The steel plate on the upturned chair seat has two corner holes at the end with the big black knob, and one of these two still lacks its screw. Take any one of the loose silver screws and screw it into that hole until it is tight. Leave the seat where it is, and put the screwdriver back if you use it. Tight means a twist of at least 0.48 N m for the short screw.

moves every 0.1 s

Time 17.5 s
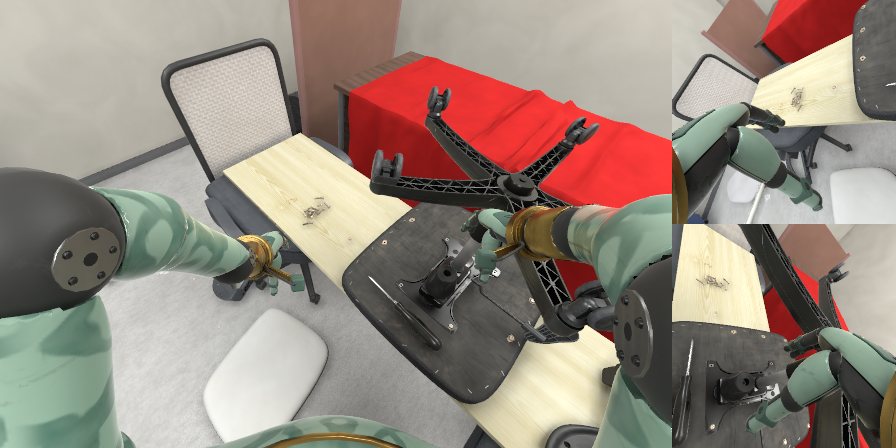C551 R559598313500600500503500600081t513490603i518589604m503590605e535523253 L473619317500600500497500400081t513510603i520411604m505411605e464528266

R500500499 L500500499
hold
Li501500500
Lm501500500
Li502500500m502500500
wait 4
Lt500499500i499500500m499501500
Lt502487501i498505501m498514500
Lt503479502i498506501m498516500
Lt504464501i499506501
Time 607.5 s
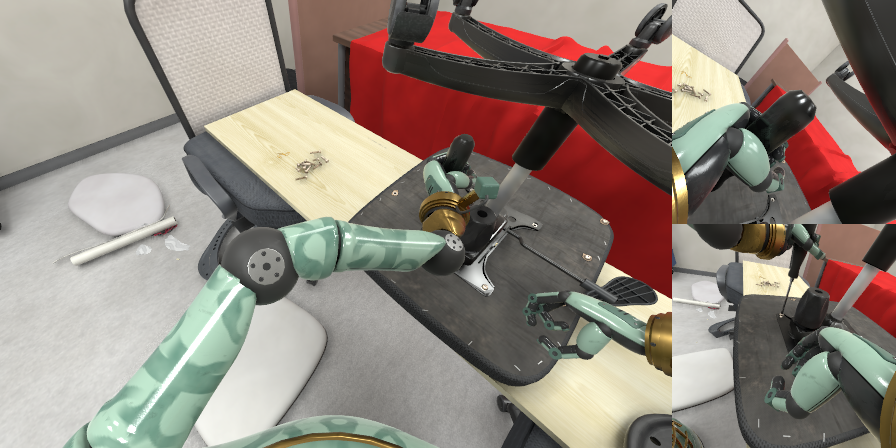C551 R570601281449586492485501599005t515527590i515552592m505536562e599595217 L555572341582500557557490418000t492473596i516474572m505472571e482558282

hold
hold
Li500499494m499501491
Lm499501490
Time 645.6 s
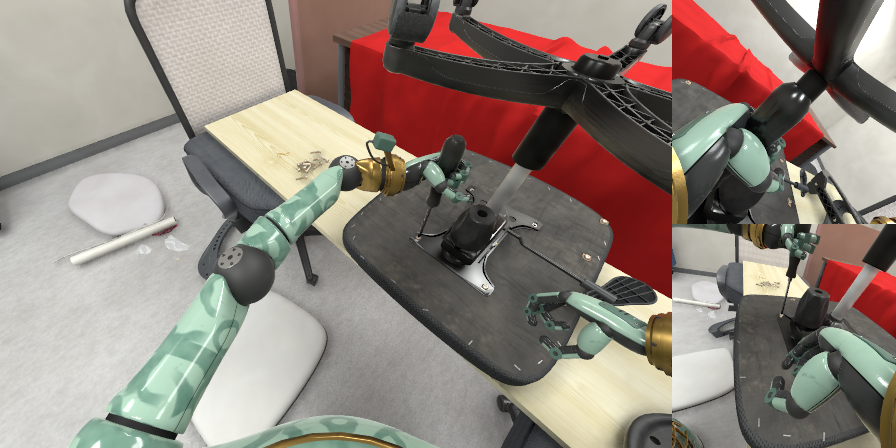C551 R570601281449586492485501599005t515527590i515552592m505536562e599595217 L554572327581501441442490419000t492474596i516472564m505476557e472576290

L499501497499501499500
hold
L500501498
hold
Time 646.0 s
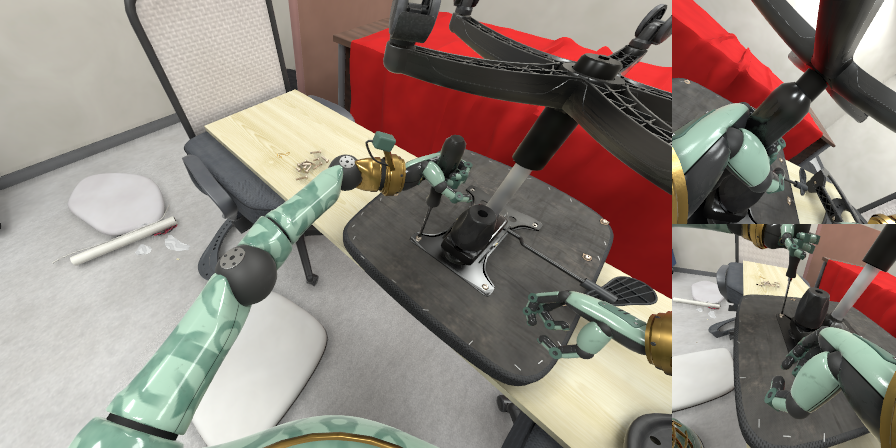C551 R570601281449586492485501599005t515527590i515552592m505536562e599595217 L554572326580501441441490420000t492474596i516472564m505476557e473576289

hold
Li500502505m500502507
Li500501506m500499511
Li500501506m500496514
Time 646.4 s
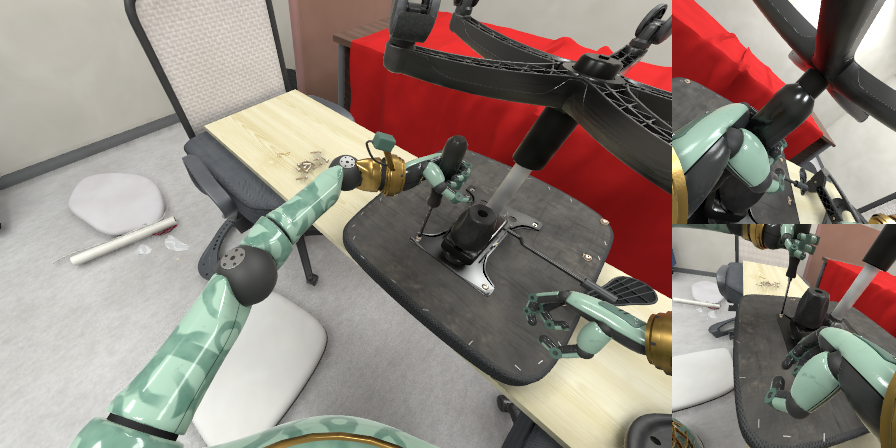C551 R570601281449586492485501599005t515527590i515552592m505536562e599595217 L554573326580501441441490420000t492474597i516473569m505476565e473576289

Li500500506m500495514
L499498497i500501504m500501507
Li500501500m500504502
Lm500503498
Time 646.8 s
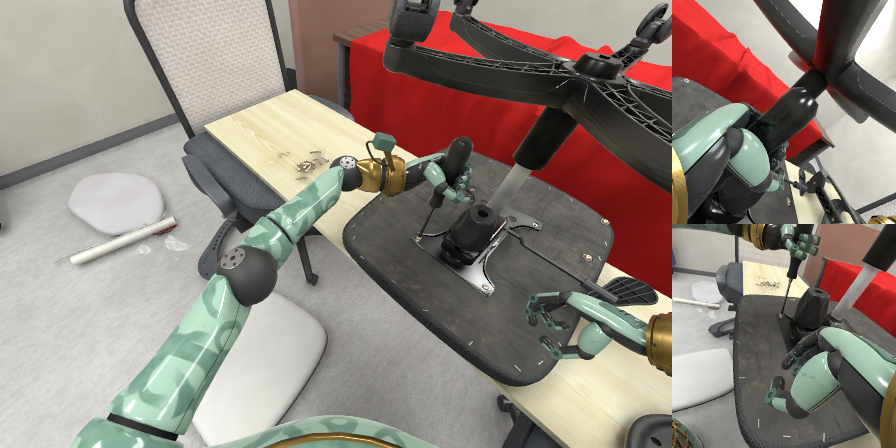C551 R570601281449586492485501599005t515527590i515552592m505536562e599595217 L555573326580500441441490420000t492473596i516474573m505476574e473576289

Lm500499497
Li500500499
Lm500498498
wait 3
L500499500500492500500
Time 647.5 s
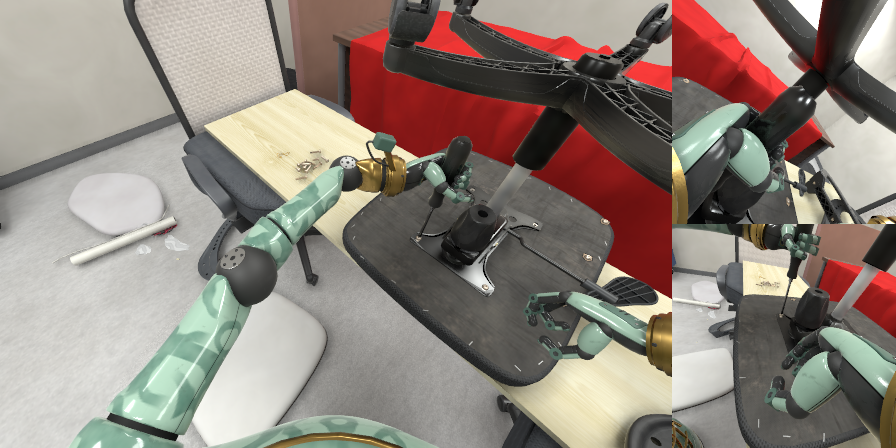C551 R570601281449586492485501599005t515527590i515552592m505536562e599595217 L555572326581500442442490419000t492473596i516474571m505474571e473576289

L501499502500485500500
L501499504500477500500
L504498506501469500500
L504497506500464499500m500499500e502449495
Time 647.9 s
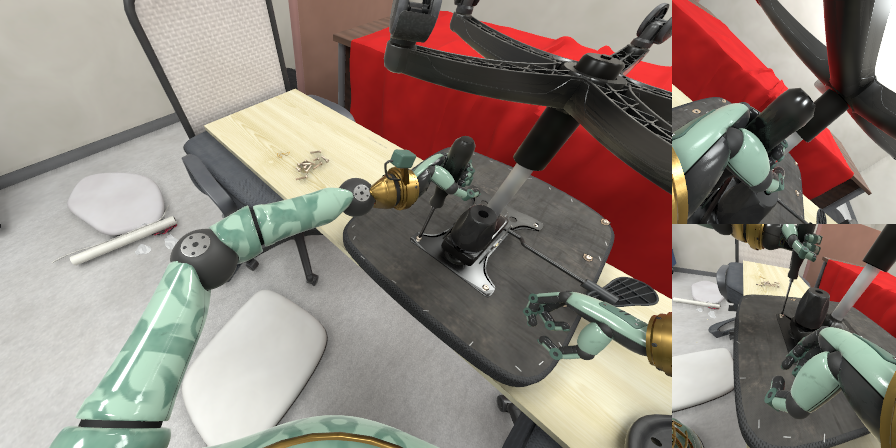C551 R570601281449586492485501599005t515527590i515552592m505536562e599595217 L558572330597500477477490403000t492473596i516474571m505474571e462572291

L501498509500461498500
L497501514501458500500
L496500515501457500500m500499500
L496500512500462501500i500500501e542502483
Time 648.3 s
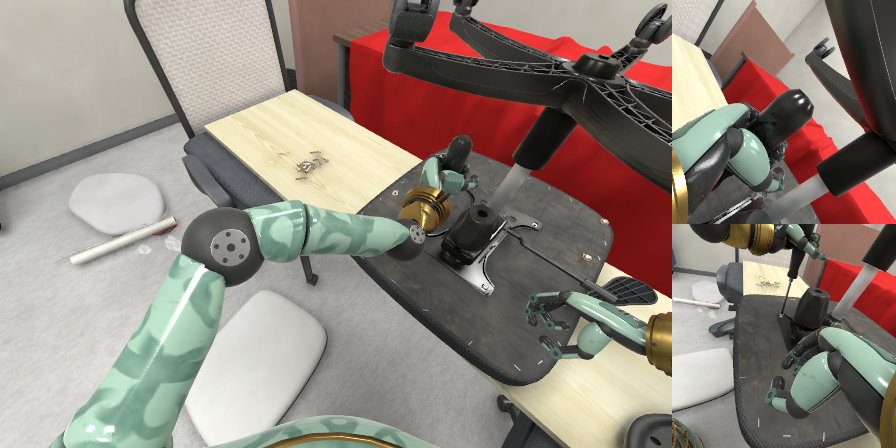C551 R570601281449586492485501599005t515527590i515552592m505536562e599595217 L556572338593499538537491408000t492473596i516474571m505473571e475554284

L496500506500472501500e529516492
L496501503499482500500e519519497
Le510511498
L499500499500498500500
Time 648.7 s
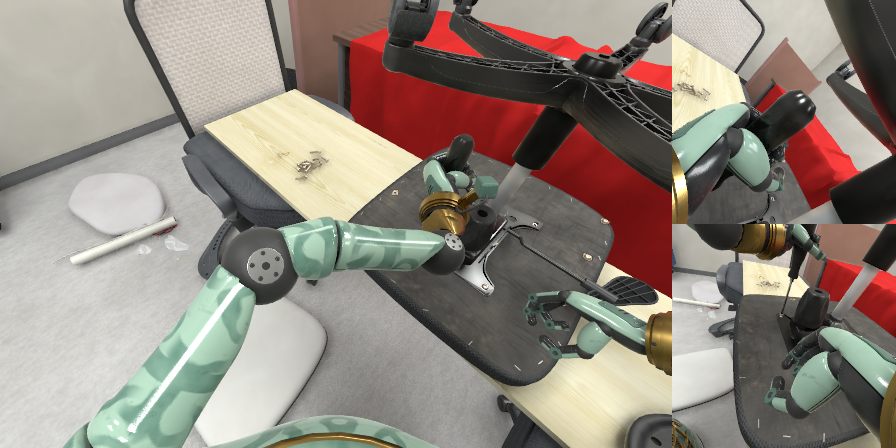C551 R570601281449586492485501599005t515527590i515552592m505536562e599595217 L555572341582500557557490418000t492473596i516474572m505472571e482558282

hold
hold
Li500499494m500501490
hold
Li500499494m500501490
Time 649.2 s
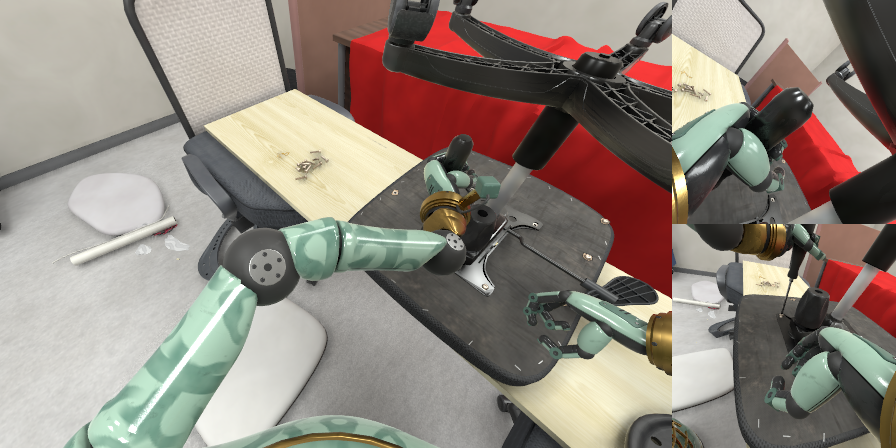C551 R570601281449586492485501599005t515527590i515552592m505536562e599595217 L555572341582500558557490419000t492473596i516473567m505473565e483559282

Li500499494m500500490
Li500499494m500500490
Li500499494m500500490
Li500498494m500499491
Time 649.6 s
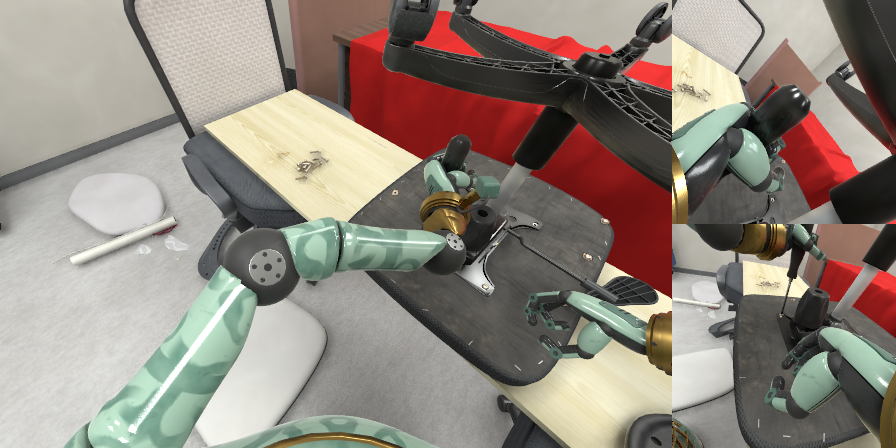C551 R570601281449586492485501599005t515527590i515552592m505536562e599595217 L555572341582500558557490419000t492473596i516473563m505474561e483559282

hold
hold
L499500497500507499500
L501500495500515499500
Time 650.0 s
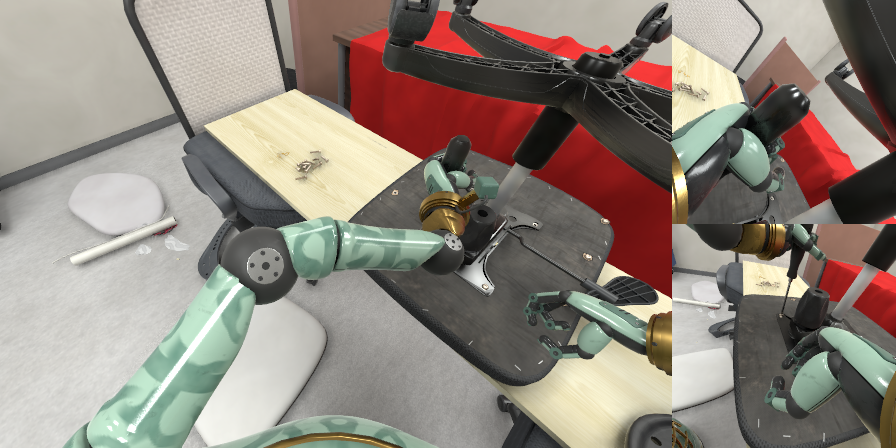C551 R570601281449586492485501599005t515527590i515552592m505536562e599595217 L555572340584500554554491416000t492473596i516473562m505475560e481558282

L501501492500523500500
L501501490500530500500
L501501489500533499500
L500501488499533499500
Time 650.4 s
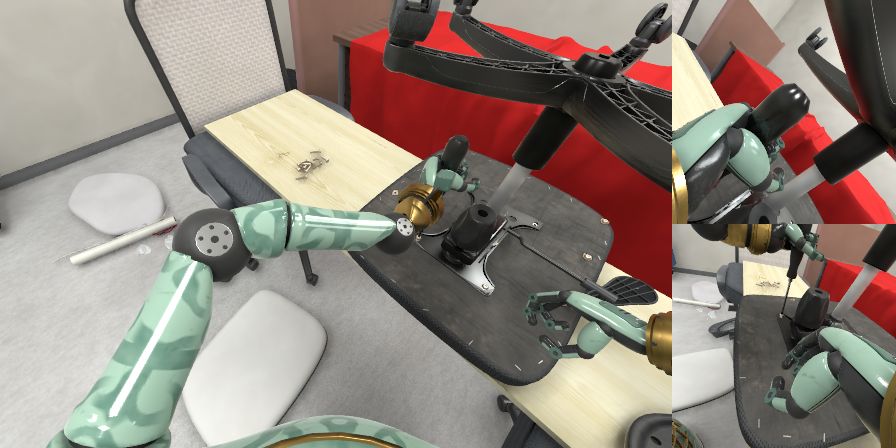C551 R570601281449586492485501599005t515527590i515552592m505536562e599595217 L557572336598500522522491403000t492473596i516472561m505475560e468558288

L499501487499533500500
L498501488500533500500
L495501490500533500500
L493501492500531500500
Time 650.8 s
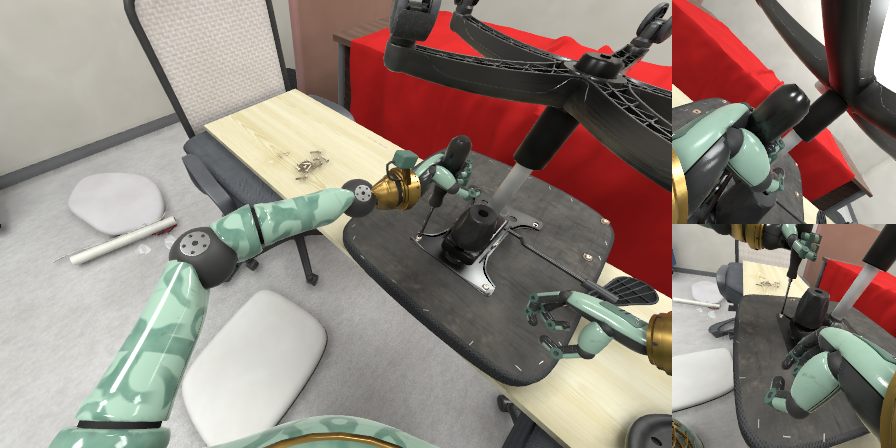C551 R570601281449586492485501599005t515527590i515552592m505536562e599595217 L557572329594501466467490406000t492473596i516472561m505475559e462573291

L493501493500526499500
L494501493500519498500
L496501495500510499500
hold
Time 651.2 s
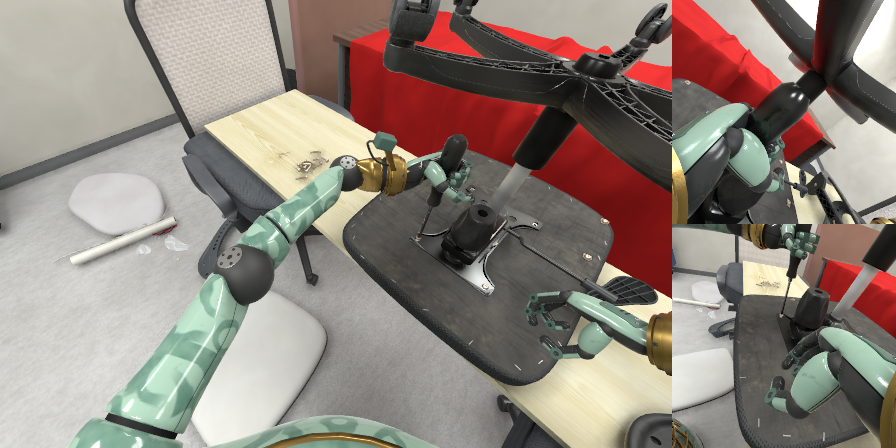C551 R570601281449586492485501599005t515527590i515552592m505536562e599595217 L555572326581501441441490420000t492473596i516473561m505475559e473576289

hold
hold
Li500502505m500501507
L499501498i500501506m500499510
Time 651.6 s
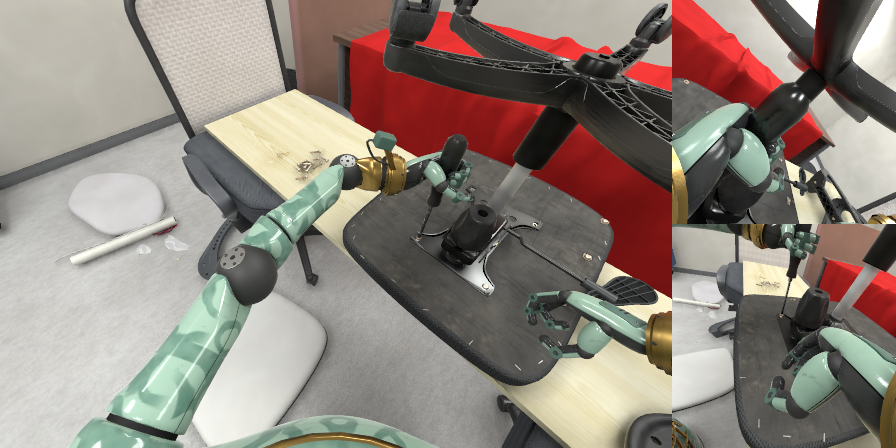C551 R570601281449586492485501599005t515527590i515552592m505536562e599595217 L555572326580501440441490420000t492473596i516474564m505476562e473576289

Li500501506m500497513
Li500500507m500496512
Li500501506m500501506
Li500501505m500504501
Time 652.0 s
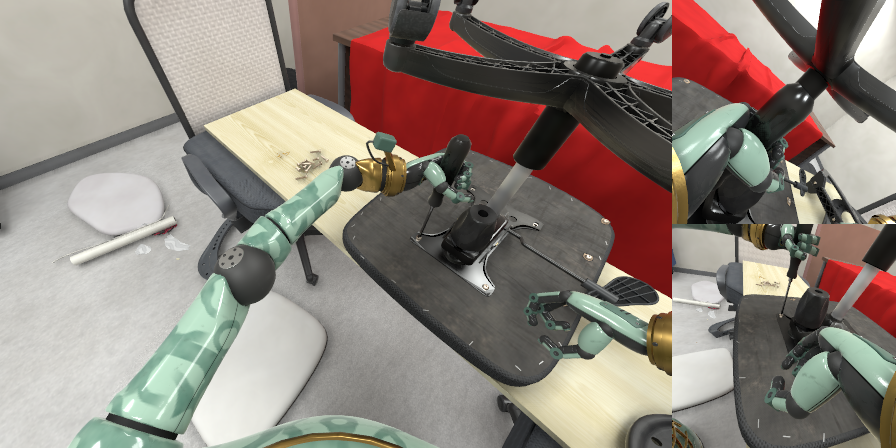C551 R570601281449586492485501599005t515527590i515552592m505536562e599595217 L555572326581501441441490420000t492473596i516474572m505474575e472576289

Li500501501m500504498
Li500501498m500502497
Lm500501498
hold
Li499500498
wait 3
